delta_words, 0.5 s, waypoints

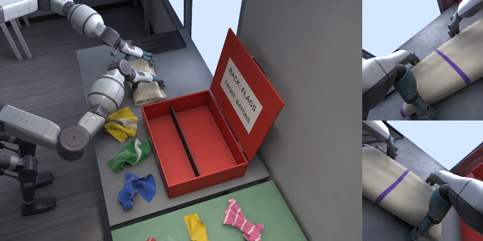R -195 1239 1197, 1 100 1, 92 -1 39, 119, tips 20 -32 141, 30 148 142, 6 149 142. L -259 1241 1389, 0 100 0, -97 0 -26, 119, tips 22 30 142, 30 -148 142, 6 -149 143. Base. Camera 1254, 0 78 63, 100 0 0

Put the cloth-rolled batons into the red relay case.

R left 3 down 1 near 1t501503502i500496503m500497502 L left 2 down 1 near 1t499497501i500503502m500503501 B500500500
